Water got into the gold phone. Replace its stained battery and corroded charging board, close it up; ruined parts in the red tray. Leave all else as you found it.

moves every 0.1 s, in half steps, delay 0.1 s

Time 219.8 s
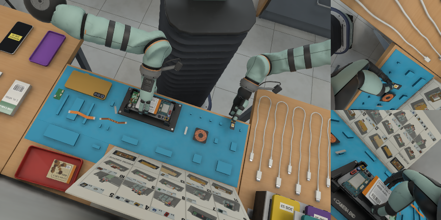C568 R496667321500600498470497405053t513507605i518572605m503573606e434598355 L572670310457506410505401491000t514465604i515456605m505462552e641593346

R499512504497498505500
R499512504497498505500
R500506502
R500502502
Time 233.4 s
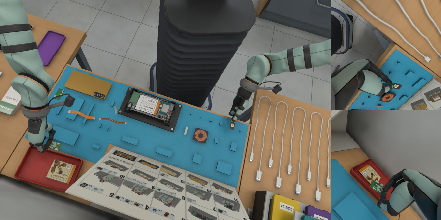C568 R421663282499600495470495405000t516531591i516546592m505538555e422573362 L571670310457506410505401491000t514465604i515456605m505462552e641593346

R466496460500532500500
R472498465498528502500
R477504470498524502500
R485520481498516502500
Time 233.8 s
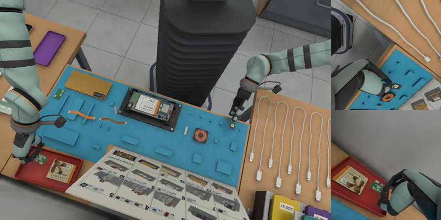C568 R414664274498600495450495414000t516531591i516546592m505538555e427577355 L571670310457506410505401491000t514465604i515456605m505462552e641593346

R491534488500508502500
R494536493
R499530496
R502514500
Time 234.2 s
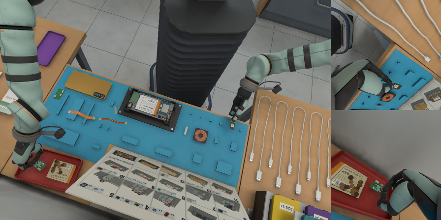C568 R412672272498600496447496415000t516531591i516546592m505538555e430583352 L571670310457506410505401491000t514465604i515456605m505462552e641593346

hold
R503496503
R503496503498500500500
hold
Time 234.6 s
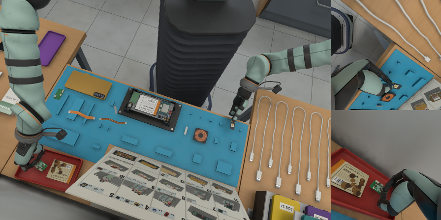C568 R412673271497600495447495415000t516531591i516546592m505538555e431585352 L571670310457506410505401491000t514465604i515456605m505462552e641593346

hold
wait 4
R503494503
hold
hold
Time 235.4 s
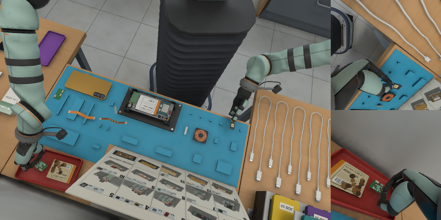C568 R412673271497600495447495415000t516531591i516546592m505538555e431585352 L571670310457506410505401491000t514465604i515456605m505462552e641593346

R502496502
R500502502
R498512502
R496518501
R494520501
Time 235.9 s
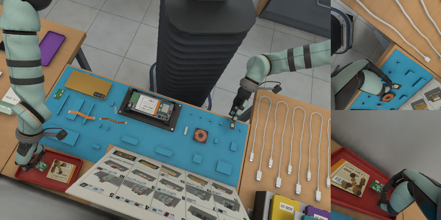C568 R412675271497600495447495415000t516531591i516546592m505538555e433587351 L571670310457506410505401491000t514465604i515456605m505462552e641593346

R498516502
R500510502
R502504502
hold
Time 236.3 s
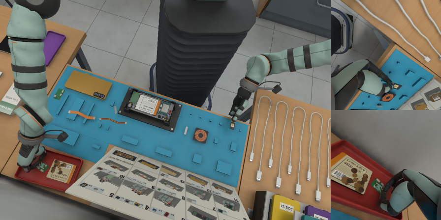C568 R411679271498600495447495415000t516531591i516546592m505538555e435590350 L571670310457506410505401491000t514465604i515456605m505462552e641593346

hold
Rt500503498
Rt500501499i500499499
Rt500499500i500501500
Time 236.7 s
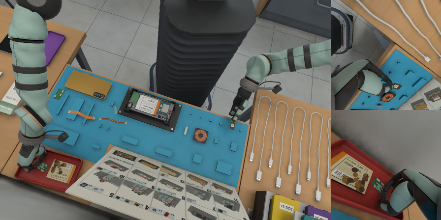C568 R411679271497600495447495415000t516531591i516546592m505538555e435591350 L571670310457506410505401491000t514465604i515456605m505462552e641593346

Rt500498500i500502500
Rt500497500i500503500
Rt500497500i500504500m500499503
Rt499498500i499503500m500499504
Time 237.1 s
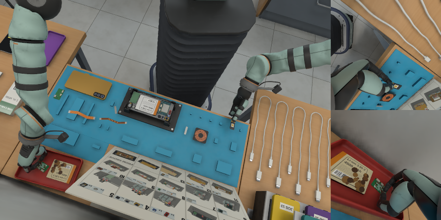C568 R411680271497600495447495415002t516529591i516549592m505538555e435591350 L571670310457506410505401491000t514465604i515456605m505462552e641593346

Ri499502500m500499506
hold
Rm500500503
hold
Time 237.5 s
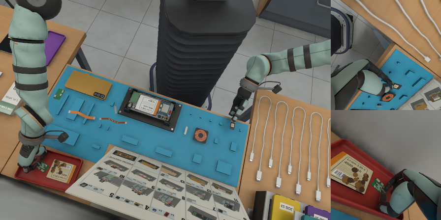C568 R411679271497600495447495415004t515527591i515551592m505536561e435591350 L571670310457506410505401491000t514465604i515456605m505462552e641593346

R501490504
R501482504
R503470503e492476500
R503462503e488466501
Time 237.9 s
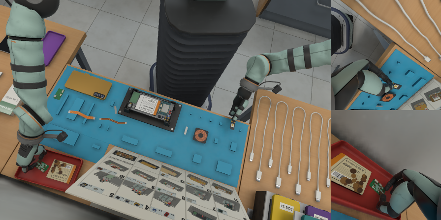C568 R411676271497600495447494415004t515527591i515551592m505536562e433587350 L571670310457506410505401491000t514465604i515456605m505462552e641593346

R502456510500498500500e481464508
R504456516500494500500
R503466522500486500500
R502484528502478500500
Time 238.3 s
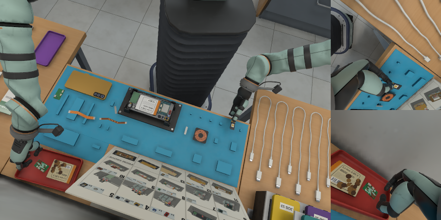C568 R411669274497600495452494413004t515527591i515551592m505536562e428580354 L571670310457506410505401491000t514465604i515456605m505462552e641593346

R502492534500472500500
R503494538500466500500
R503496542500464498500
R503498542500464498500
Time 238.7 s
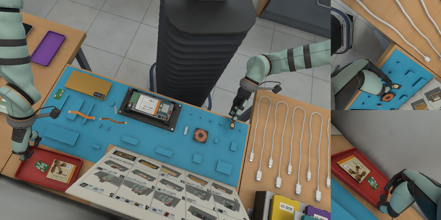C568 R411668281498600494474494404004t515527591i515551592m505536562e423576360 L571670310457506410505401491000t514465604i515456605m505462552e641593346

R503498542502464500500
R503496542500464500500
R503496542500464498500
R503498542502464500500
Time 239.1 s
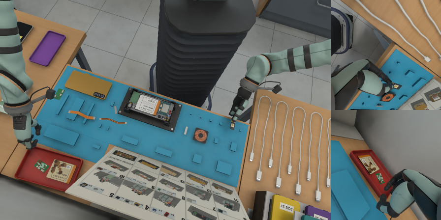C568 R411668290500600494502494400004t515527591i515551592m505536562e422570362 L572670310457506410505401491000t514465604i515456605m505462552e641593346

R503498542502464500500
R503496540500464498500
R501496541500462500500
R501498541500462500500
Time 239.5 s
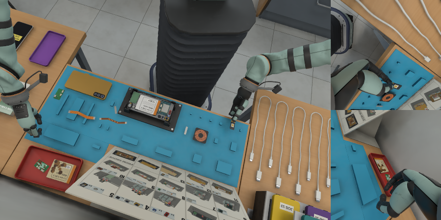C568 R411668298501600495530494405004t515527591i515551592m505536562e421569364 L571670310457506410505401491000t514465604i515456605m505462552e641593346

R503498540500464500500
R503496540500464500500
R501496541502464500500
R501496541502464500500
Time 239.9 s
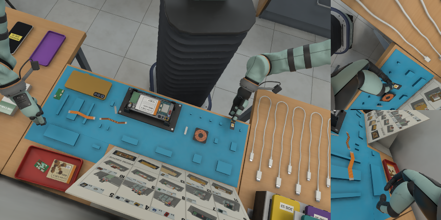C568 R411668307502600495555495417004t515527591i515551592m505536562e420569365 L571670310457506410505401491000t514465604i515456605m505462552e641593346

R503496538500464500500
R503496538500464498500
R503496540500464500500
R503498540500464500500
